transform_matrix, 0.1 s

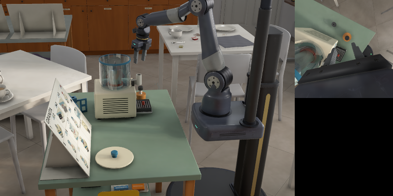R 415 -305 237, 10 -11 -99, -75 -66 0, 50. Base. Camera 622 1689 951, -11 -90 -43, -99 12 1
matrix: 0.649 -0.755 0.099 0.415 -0.746 -0.656 -0.113 -0.305 0.151 0.000 -0.989 0.237; gripper: 0.050
base: 0.000 0.000 0.000

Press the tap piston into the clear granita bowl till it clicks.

matrix: 0.656 -0.747 0.109 0.408 -0.736 -0.665 -0.123 -0.314 0.165 0.001 -0.986 0.184
